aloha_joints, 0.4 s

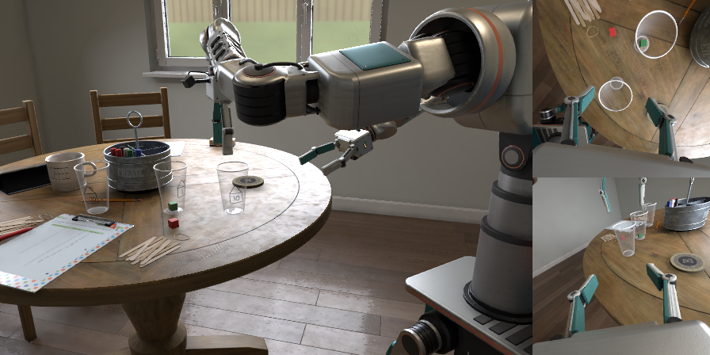R joints 82 -2 -111 82 -142 -4 -137, 460 305 105, 0 94 -34, 100 0 0, 104. L joints 63 73 -45 94 131 -134 -35, 508 569 189, 1 2 -100, 98 -20 1, 108. Torso joints 255. Camera -526 1022 481, 82 -47 -32, -49 -87 -1
[1.100, 1.269, -0.784, 1.644, 2.279, -2.337, -0.619, 0.75, 1.430, -0.029, -1.942, 1.430, -2.478, -0.062, -2.383, 0.72, 0.255]

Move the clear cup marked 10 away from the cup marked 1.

[1.029, 1.291, -0.774, 1.722, 2.257, -2.257, -0.667, 0.75, 1.430, -0.028, -1.940, 1.432, -2.479, -0.058, -2.384, 0.72, 0.255]
